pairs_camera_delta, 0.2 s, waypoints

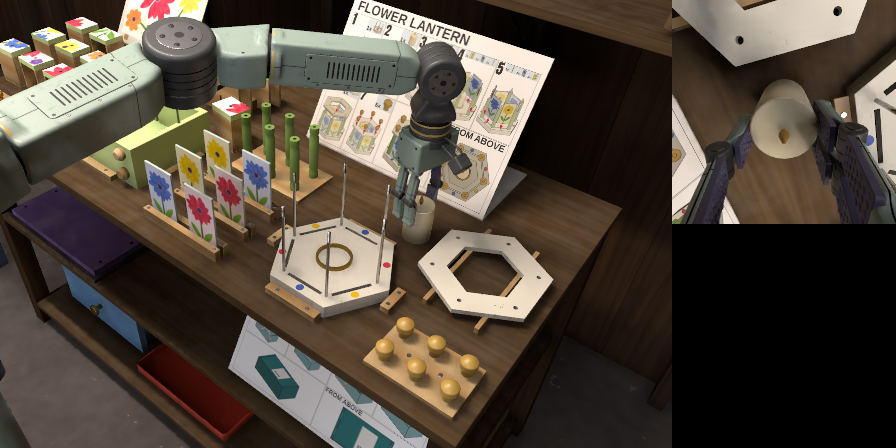R 139 -31 1044, -4 77 64, -80 36 -48, 48. Camera 701, 4 -77 -64

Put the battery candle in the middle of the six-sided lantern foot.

position x=+0 y=-3 z=-3 rotation rx=+0.0 ry=+0.0 rz=-0.1 grip=-9
